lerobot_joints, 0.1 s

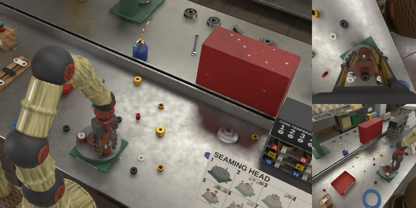R joints -17 -5 37 121 0 28 -56, 378 106 88, -1 0 -100, -96 29 1, 54. Torso joints 268. Base. Camera -287 -689 1467, 52 44 -73, 68 -73 5
{"j1.pos": -16.8, "j2.pos": -5.4, "j3.pos": 36.6, "j4.pos": 120.6, "j5.pos": 0.2, "j6.pos": 28.3, "j7.pos": -56.4, "grip.pos": 41, "t1.pos": 268.3, "forward.pos": 0.0, "left.pos": 0.0, "turn_left.pos": 0.0}

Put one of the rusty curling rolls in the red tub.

{"j1.pos": -16.7, "j2.pos": -5.3, "j3.pos": 36.9, "j4.pos": 120.7, "j5.pos": 0.3, "j6.pos": 27.8, "j7.pos": -56.5, "grip.pos": 41, "t1.pos": 268.4, "forward.pos": 0.2, "left.pos": 0.0, "turn_left.pos": 0.0}
